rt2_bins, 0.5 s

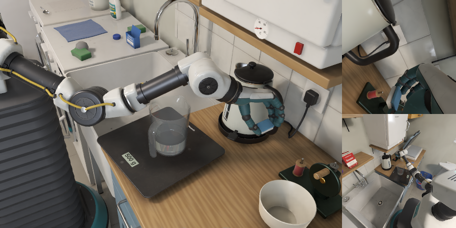R 610 -662 1079, 25 -46 -85, 96 5 26, 36, tips 15 20 124, 21 72 125, 4 71 125, -13 65 122, -27 67 110. Camera 93 -1108 1605, 37 70 -61, 88 -47 0

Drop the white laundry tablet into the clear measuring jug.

0 121 163 170 162 116 68 200 127 129 128 128 128 128 128 128 128 128 128 128 128 128 128
